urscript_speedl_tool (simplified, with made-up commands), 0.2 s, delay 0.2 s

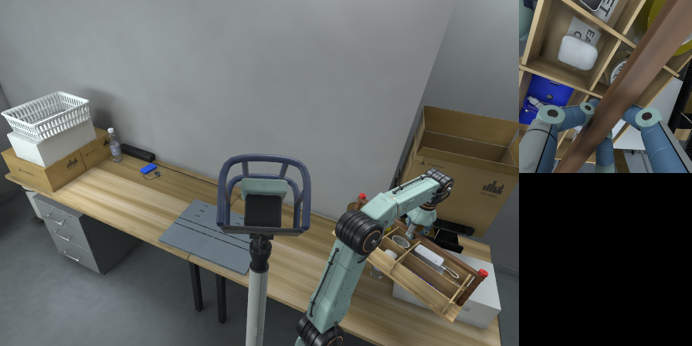R 599 890 839, 0 100 1, 75 0 66, 0, tips 0 -11 144, 5 1 144, -4 1 145. Base. Camera 1329, 2 60 80, 100 -4 0

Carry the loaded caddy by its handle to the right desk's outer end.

speedl(in_tool([-0.169, -0.025, 0.004, -0.02, -0.03, -0.25]), a=5)
rq_move(183)
set_thumb([0.000, 0.000, 0.000])
set_index([0.000, 0.000, 0.000])
set_middle([0.000, 0.000, 0.000])
set_base([0.000, 0.000, 0.00])
